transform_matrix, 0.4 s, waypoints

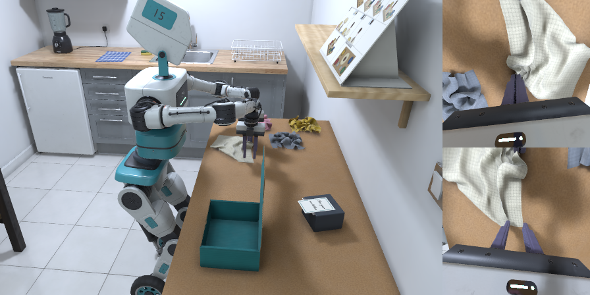R 449 57 835, 0 0 -100, 100 -5 0, 36. L 438 238 825, 0 0 -100, -99 -12 0, 2. Base. Camera 515 -1454 1673, -12 88 -47, 99 14 0
right matrix: 0.047 0.999 0.000 0.449 0.999 -0.047 0.000 0.057 0.000 0.000 -1.000 0.835; gripper: 0.036
left matrix: 0.118 -0.993 -0.003 0.438 -0.993 -0.118 0.003 0.238 -0.004 0.003 -1.000 0.825; gripper: 0.002
base: 0.000 0.000 0.000

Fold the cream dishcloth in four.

right matrix: 0.072 0.997 0.000 0.452 0.997 -0.072 0.000 0.058 0.000 0.000 -1.000 0.838
left matrix: 0.127 -0.992 -0.001 0.438 -0.992 -0.127 0.006 0.238 -0.006 0.000 -1.000 0.825; gripper: 0.000
base: 0.000 0.000 -0.001
